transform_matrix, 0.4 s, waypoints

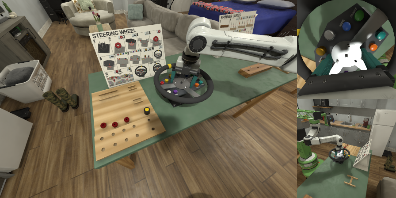R 808 -146 98, -1 0 -100, -71 -70 0, 89. Base. Camera 512 166 446, 58 -24 -78, -39 -92 0
matrix: 0.705 -0.709 -0.005 0.808 -0.709 -0.705 0.000 -0.146 -0.004 0.004 -1.000 0.098; gripper: 0.089
base: 0.000 0.000 0.000

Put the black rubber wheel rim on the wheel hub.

matrix: 0.704 -0.710 -0.002 0.808 -0.710 -0.704 0.001 -0.145 -0.002 0.000 -1.000 0.100; gripper: 0.093
